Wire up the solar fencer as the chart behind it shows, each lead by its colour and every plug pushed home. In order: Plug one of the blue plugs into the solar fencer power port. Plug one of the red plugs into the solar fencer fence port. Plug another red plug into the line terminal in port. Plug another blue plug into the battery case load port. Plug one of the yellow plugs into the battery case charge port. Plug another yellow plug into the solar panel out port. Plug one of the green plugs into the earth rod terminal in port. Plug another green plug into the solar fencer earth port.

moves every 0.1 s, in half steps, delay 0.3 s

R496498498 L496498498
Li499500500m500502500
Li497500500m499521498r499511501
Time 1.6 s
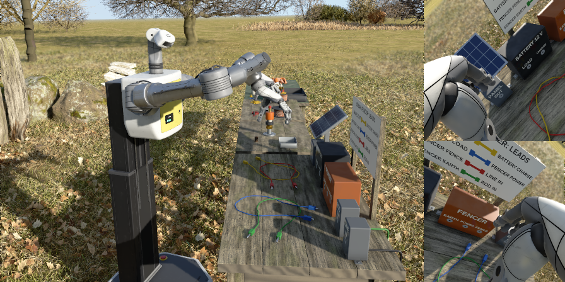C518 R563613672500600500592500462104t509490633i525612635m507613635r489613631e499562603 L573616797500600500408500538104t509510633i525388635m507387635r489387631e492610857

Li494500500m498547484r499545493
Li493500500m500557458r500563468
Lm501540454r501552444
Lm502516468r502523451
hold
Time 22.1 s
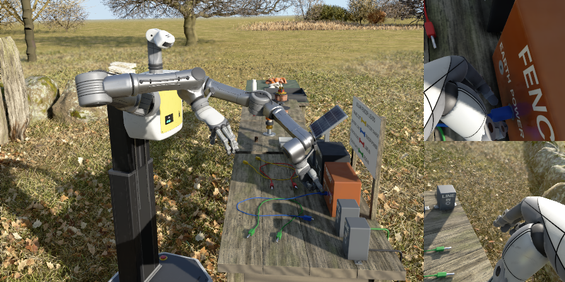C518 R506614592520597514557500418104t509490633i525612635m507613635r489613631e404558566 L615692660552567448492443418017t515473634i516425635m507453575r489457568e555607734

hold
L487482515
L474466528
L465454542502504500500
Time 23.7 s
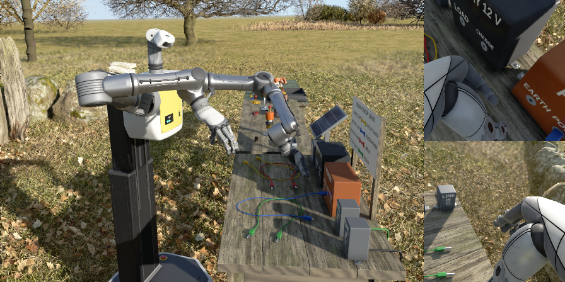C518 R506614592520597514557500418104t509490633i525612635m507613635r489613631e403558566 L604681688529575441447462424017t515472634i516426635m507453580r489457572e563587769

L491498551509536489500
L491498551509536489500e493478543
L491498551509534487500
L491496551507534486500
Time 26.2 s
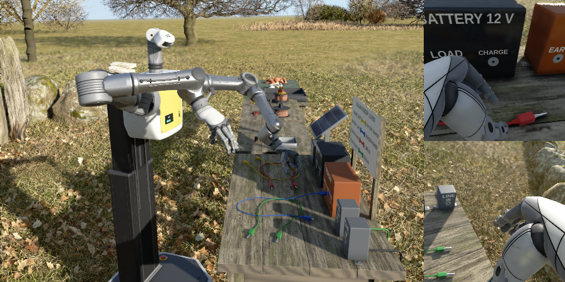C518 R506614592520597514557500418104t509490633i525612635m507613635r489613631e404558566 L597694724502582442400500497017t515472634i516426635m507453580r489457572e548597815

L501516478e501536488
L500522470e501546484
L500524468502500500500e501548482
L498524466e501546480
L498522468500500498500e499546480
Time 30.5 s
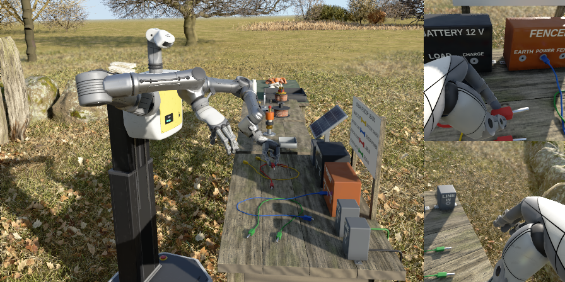C518 R506614592520597514557500418104t509490633i525612635m507613635r489613631e404558566 L571678715502582443400500497003t516464634i517439635m507451567r489453560e542603823

Lt504465484 B517474500
L499498492502500500500t504465484 B522466501
Lt504465484 B526459501
L498498498t504465484 B529453500
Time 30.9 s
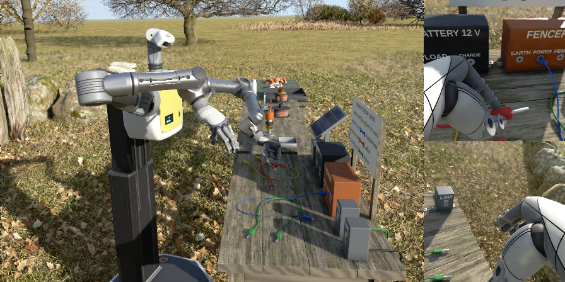C518 R508613586520597513557499418104t509490633i525612635m507613635r489613631e405558558 L572678708502582442400500497003t516464634i517439635m507451567r489453560e543603815

Lt504465484 B532448500
Lt504465484 B535445501
Lt504465484 B536443501
Lt504465484 B536442500
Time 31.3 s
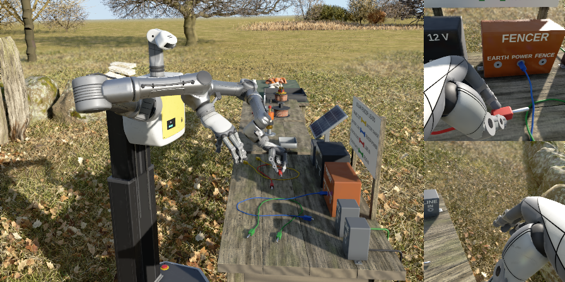C518 R512614562520597514557500418104t509490633i525612635m507613635r489613631e409558536 L576678685502582443400500497003t516464634i517439635m507451567r489453560e547603792

Lt504465484 B536443500
Lt504465484 B535446501
Lt504465484 B532450501
Lt504465484 B528455500
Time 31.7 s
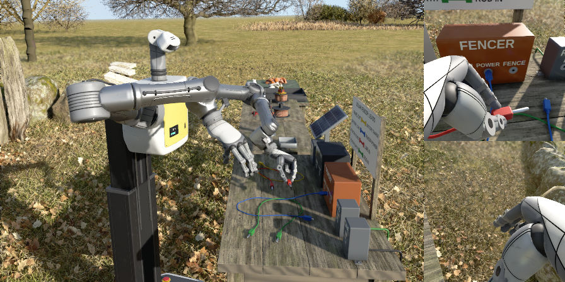C518 R517614533520597514557500418104t509490633i525612635m507613635r489613631e415558507 L581678656502582443400500496003t516464634i517439635m507451567r489453560e552603764

Lt504465484 B524461500
Lt505465484 B519469500
Lt505465484 B514477500
Lt505465484 B509486500
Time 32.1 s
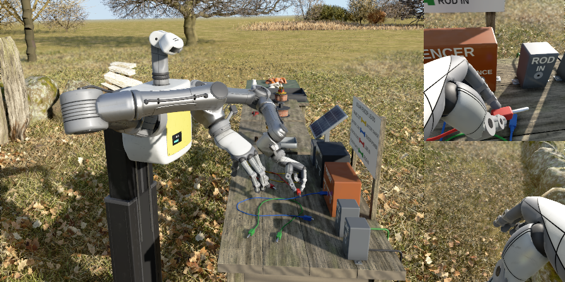C518 R521614510520597514557500418104t509490633i525612635m507613635r489613631e419558484 L585678633502582443400500496003t516464634i517439635m507451567r489453560e555603741

Lt505465484
Lt505465484
Lt505465484
Lt505465484
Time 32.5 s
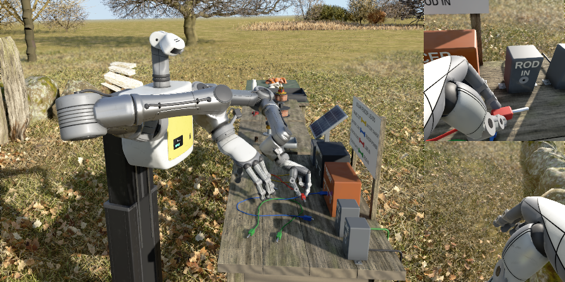C518 R522614502520597514557500418104t509490633i525612635m507613635r489613631e420558476 L587678625502582443400500496003t516464634i517439635m507451567r489453560e557602734

Lt505465484
Lt505465484
Lt505465484
Lt505465484
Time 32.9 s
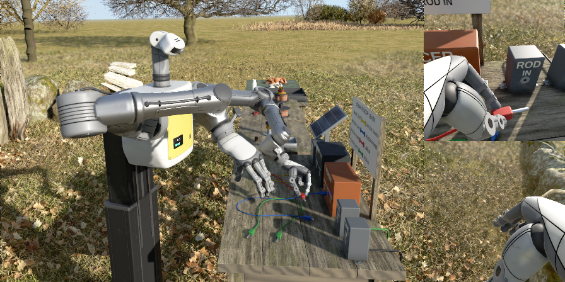C518 R522614503520597514557500418104t509490633i525612635m507613635r489613631e420558476 L587678626502582443400500496003t516464634i517439635m507451567r489453560e557603734

Lt505465484
Lt505465484
Lt505465484
L498498502500498500500t505465484
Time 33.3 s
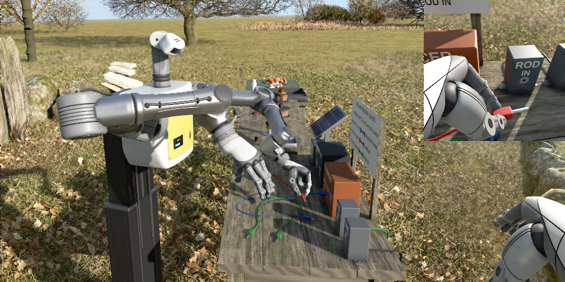C518 R522614503520597514557500418104t509490633i525612635m507613635r489613631e420558476 L587678626502582443400500496003t516464634i517439635m507451567r489453560e557603734

L498498504500490502500t505465484
L499498508500480504500t505465484
L499498512498472504500t505465484
L499500516498466506500t505465484
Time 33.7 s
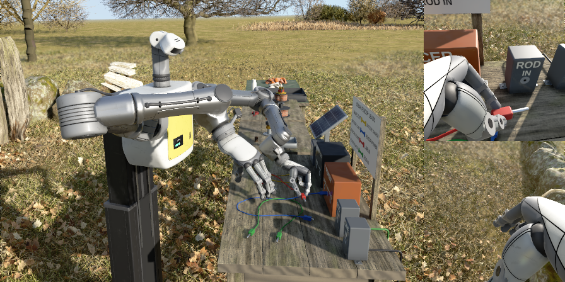C518 R523614503520597514557500418104t509490633i525612635m507613635r489613631e420558476 L587678626504582443400500493003t516464634i517439635m507451567r489453560e557603733

L499500516498462506500t505465484
L499500516498462506500t505465484
L499500516498462506500t505465484
L501500516498462506500t505465484
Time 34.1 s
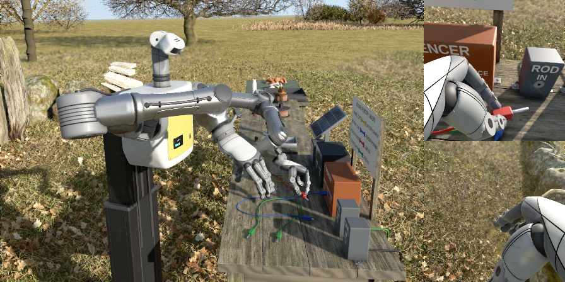C518 R522614503520597514557500418104t509490633i525612635m507613635r489613631e420558476 L587678629514582444405495470003t516464634i517439635m507451567r489453560e557608732

L501500514496462506500t505465484
L499500516496462506500t505465484
L499500516496462504500t505465484
L501500516496460504500t505465484
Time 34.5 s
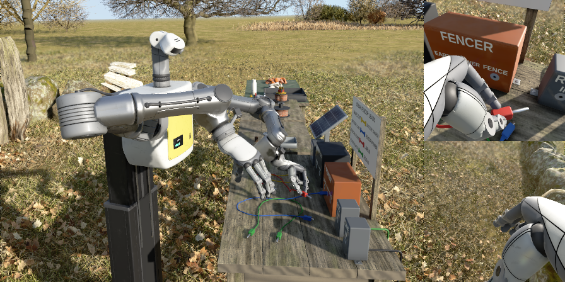C518 R522614503520597514557500418104t509490633i525612635m507613635r489613631e420558476 L588679633525582448417490445003t516464634i517439635m507451567r489453560e558613728

L501500514496462504500t505465483
L499500514496462504500t505465483
L501500516494462504500t505465484e512508471
L501500514494462504500t505466484e522490469
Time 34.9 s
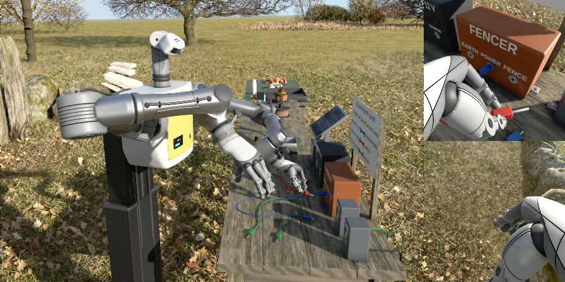C518 R522614503520597514557500418104t509490633i525612635m507613635r489613631e420558476 L589679636536581454437485424003t516464634i517438635m507451567r489453560e559619723

L501500514494462504500t505466484e526480466
L501500514494462502500t505465484e526476466
L503500514494462502500t505465484e524476468
L509508513494464502500t505465484e522478469
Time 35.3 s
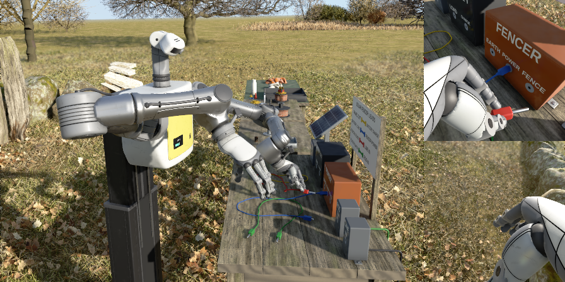C518 R522614503520597514557500418104t509490633i525612635m507613635r489613631e420558476 L590679640545581462461480410002t516464633i517438635m507451567r489453560e562618718

L525524510496470502500t505465484e522478469
L538536506496478502500t505465484e520480467
L542540501498488500500t505465484e514488473
L538538500t505465484
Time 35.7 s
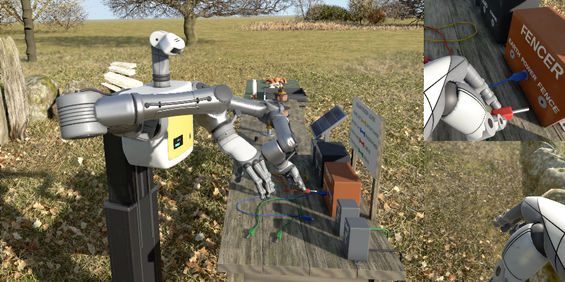C518 R522614503520597514557500418104t509490633i525612635m507613635r489613631e420558476 L593682642553580471485475404002t516464633i517438635m507451567r489453560e567613711

L532532498500498500500t505465484
L522524499t505465484
L510510499t505465484
Lt505465484
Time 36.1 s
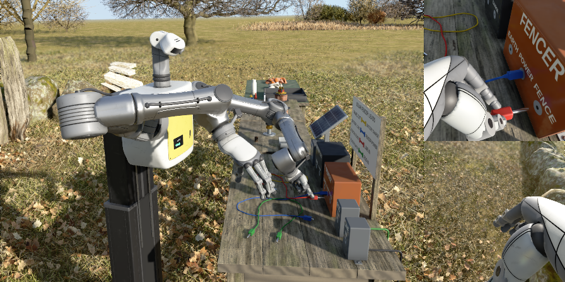C518 R523614503520597514557500418104t509490633i525612635m507613635r489613631e420558476 L602690642555580474491475404002t516464633i517438635m507451567r489453560e569613707

Lt505465484
Lt505465484
L500498502t505465484
L504500504498498498500t505465484
L508500501t505465484
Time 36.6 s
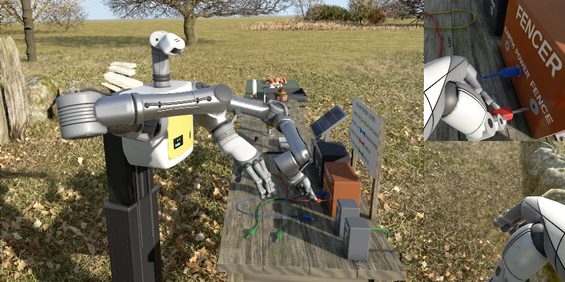C518 R522614503520597514557500418104t509490633i525612635m507613635r489613631e420558476 L603692642555579474491474404002t516464633i517438635m507451567r489453560e569614706

L512500501t505465484
L516498499500500498500t505465484
L516498499t505465484
L516498499t505465484
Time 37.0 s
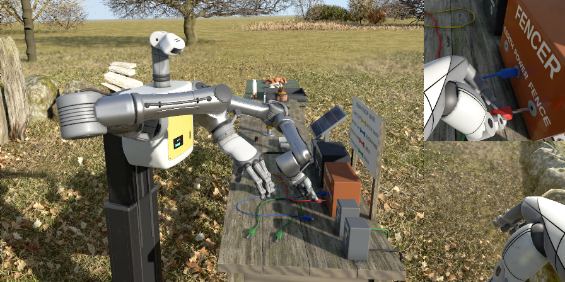C518 R522614503520597514557500418104t509490633i525612635m507613635r489613631e420558476 L605692642556579474492474404002t516464633i517438635m507451567r489453560e569614706

L516500499t505465484
L516500499t505465484
L518500499t505465484
L518500499t505465484
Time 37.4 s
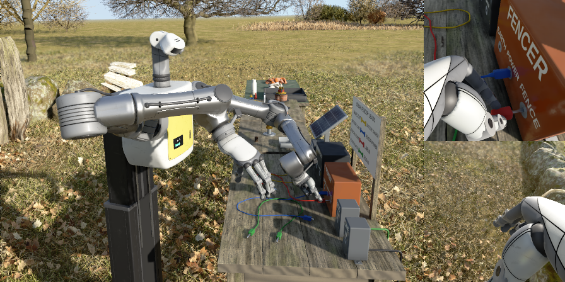C518 R522614503520597514557500418104t509490633i525612635m507613635r489613631e420558476 L609692641556579474492474404002t516464633i517438635m507451567r489453560e569614705

L520500499t505465484
L524500498t505465484
L526500498t505465484
L522500499t505465484
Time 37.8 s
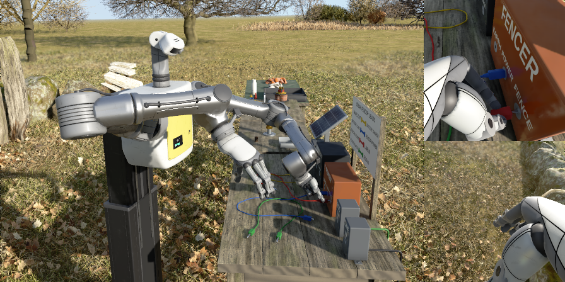C518 R522614503521597514557500418104t509490633i525612635m507613635r489613631e420558476 L611692641556579474492474404002t516464633i517438635m507451567r489453560e569614705

L516500501t504466484
Lt504466484
Lt504466484
Lt504466484
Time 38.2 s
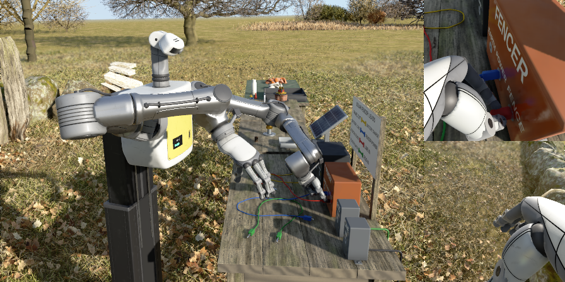C518 R522614503521597514557500418104t509490633i525612635m507613635r489613631e420558476 L613692641556579474492474404002t516464633i517439635m507451567r489453560e569613704

L512500501t504466484
L502498502t504466484
L496498502t504466484
L496498502t504466484
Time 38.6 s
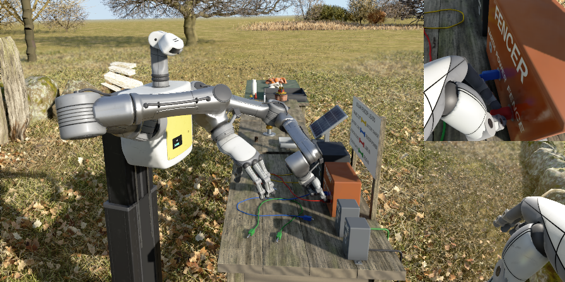C518 R522614503520597514557500418104t509490633i525612635m507613635r489613631e420558476 L613692641556579474492474404002t516464633i517439635m507451567r489453560e569613704

Lt504466484
Lt504466484
Lt504466484
Lt502478492i504522490
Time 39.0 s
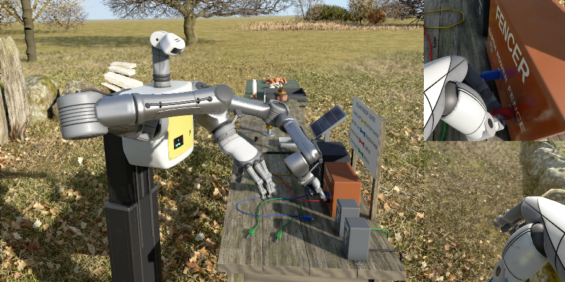C518 R523614503520597514557500418104t509490633i525612635m507613635r489613631e420558476 L613692641556579474492474404002t516464633i517438635m507451567r489453560e569613704

Lt500496499i500504499
Lt500501500i500499500
hold
Lt500500499
Lt500500499i500500499
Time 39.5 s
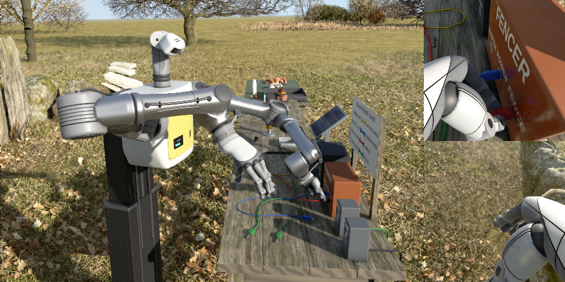C518 R522614503520597514557500418104t509490633i525612635m507613635r489613631e420558476 L613692641556578474492474404005t516465634i517437636m507451567r489453560e569613704

Lt500503500i500497500
Lt499507500i499490499m500500502r500502504
Lt499508501i499490500m500502508r500503507
Lt499504501i499494500m500501505r500502508
Lt500500501m499501508r500501506
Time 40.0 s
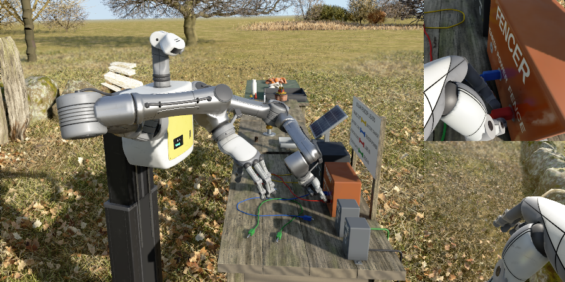C518 R522614503520597514557500418104t509490633i525612635m507613635r489613631e420558476 L613692641556578474492474404011t515469633i517432635m507451568r489454561e569613704

Lm499500503r500500504
Lt500499500
Lm500500502
Lr500500501
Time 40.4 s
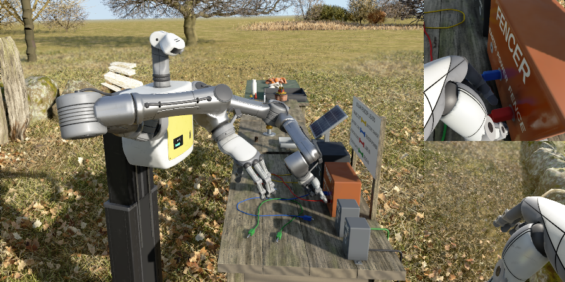C518 R522614503520597514557500418104t509490633i525612635m507613635r489613631e420558476 L613692641556578474492474404017t515473635i516426635m507453577r489457570e569613704

hold
Lm500500502
Lm500499502
Ri498500500m499486499r500495501
Ri495500500m498458489r499471498
Ri493500500m499441463r499437474
Ri494500499m501454449r500440447
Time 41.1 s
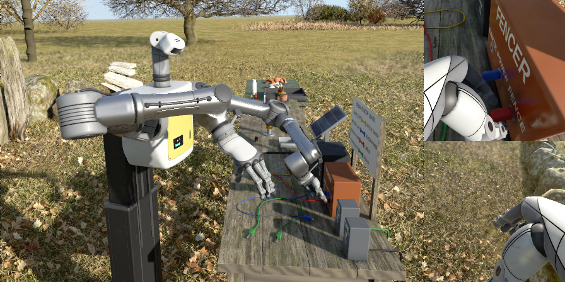C518 R522614503520597514557500418104t509490633i524612635m506609635r489612632e420558476 L613692641556578474492474404017t515473634i516426635m507453580r489456571e569613704

Rm501479460r506467450
Rr502493469
Rm501499495r500499491
Rr500500494
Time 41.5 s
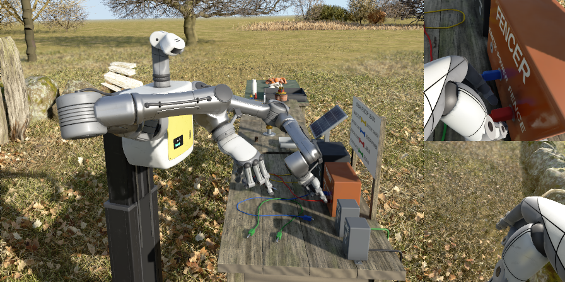C518 R522614503520597514557500418072t509490633i517609635m506548585r490543584e420558476 L613692641556578474492474404017t515473634i516426635m507453580r489456571e569613704

Rt501505501i499500500 L494492504
Rt501508501i499497500 L485478509
Rt502510501i500494500 L473460516
Rt501510500i500491500 L465446520500502502500
